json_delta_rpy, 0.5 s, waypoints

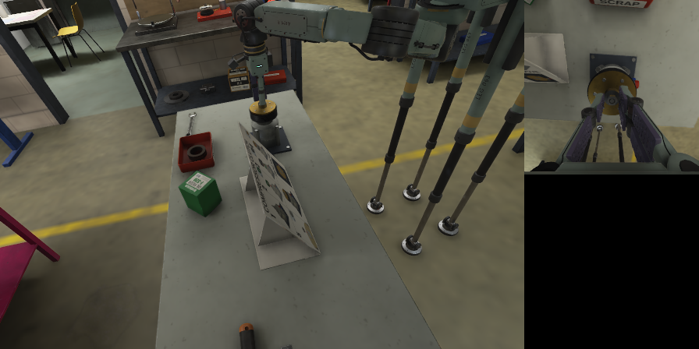R 738 -145 190, 0 0 -100, -13 -99 0, 23. Base. Camera 984 651 638, -18 -70 -69, -93 35 -11

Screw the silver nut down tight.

{"arm": {"position": {"x": -0.5, "y": 3.0, "z": 0.4}, "rotation": {"roll": -0.1, "pitch": 0.1, "yaw": 63.7}}}
